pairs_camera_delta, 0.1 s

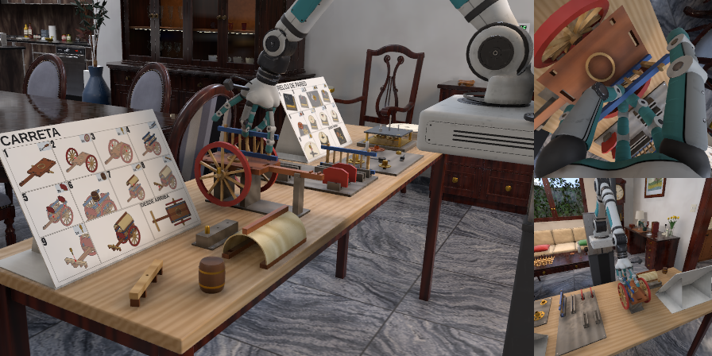R -52 -126 1506, -33 85 41, 50 -21 84, 5, tips 0 -10 146, 91 -30 145, 6 9 146, -6 9 146, -89 -29 145. Base. Camera 1276, 3 -96 -27

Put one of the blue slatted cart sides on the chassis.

position x=+0 y=+3 z=+1 grip=-1 thumb thumb_x=+0 thumb_y=+22 thumb_z=-16 index index_x=+0 index_y=+0 index_z=+0 middle middle_x=-10 middle_y=-18 middle_z=-14 ring ring_x=+10 ring_y=-18 ring_z=-13 little little_x=+0 little_y=+0 little_z=+0 | base forward=+0 left=+0 turn_left=+0.0
